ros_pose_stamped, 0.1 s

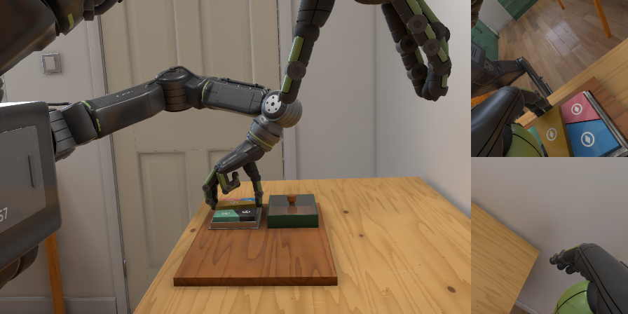R 583 -249 304, 0 0 -100, 100 0 0, 96, tips 15 -12 123, 21 106 124, 4 106 125, -13 107 122, -28 104 102. L 406 301 49, 0 0 -100, 100 0 0, 79, tips 15 1 124, 24 -93 125, 7 -93 125, -10 -43 56, -22 -42 51. Base. Camera 523 -677 324, -11 98 -18, 99 10 -5
right_pose: {position: {x: 0.5828, y: -0.2494, z: 0.3042}, orientation: {x: -0.707, y: -0.707, z: 0.001, w: 0.001}}
right_gripper: {position: 0.0960}
right_thumb: {thumb_x: 0.0149, thumb_y: -0.0120, thumb_z: 0.1231}
right_index: {index_x: 0.0211, index_y: 0.1056, index_z: 0.1242}
right_middle: {middle_x: 0.0039, middle_y: 0.1063, middle_z: 0.1253}
right_ring: {ring_x: -0.0125, ring_y: 0.1067, ring_z: 0.1216}
right_little: {little_x: -0.0282, little_y: 0.1044, little_z: 0.1022}
left_pose: {position: {x: 0.4061, y: 0.3008, z: 0.0492}, orientation: {x: -0.707, y: -0.707, z: 0.000, w: 0.002}}
left_gripper: {position: 0.0790}
left_thumb: {thumb_x: 0.0148, thumb_y: 0.0011, thumb_z: 0.1244}
left_index: {index_x: 0.0239, index_y: -0.0927, index_z: 0.1254}
left_middle: {middle_x: 0.0066, middle_y: -0.0932, middle_z: 0.1253}
left_ring: {ring_x: -0.0101, ring_y: -0.0431, ring_z: 0.0557}
left_little: {little_x: -0.0220, little_y: -0.0423, little_z: 0.0508}
base: {forward: 0.0000, left: 0.0000, turn_left: 0.000}

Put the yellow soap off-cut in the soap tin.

right_pose: {position: {x: 0.5826, y: -0.2493, z: 0.3043}, orientation: {x: -0.707, y: -0.707, z: 0.001, w: 0.001}}
left_pose: {position: {x: 0.4062, y: 0.3006, z: 0.0447}, orientation: {x: -0.707, y: -0.707, z: 0.000, w: 0.002}}
left_gripper: {position: 0.0642}
left_thumb: {thumb_x: 0.0150, thumb_y: -0.0135, thumb_z: 0.1253}
left_index: {index_x: 0.0232, index_y: -0.0840, index_z: 0.1260}
left_middle: {middle_x: 0.0065, middle_y: -0.0867, middle_z: 0.1252}
left_ring: {ring_x: -0.0102, ring_y: -0.0434, ring_z: 0.0556}
left_little: {little_x: -0.0213, little_y: -0.0415, little_z: 0.0514}
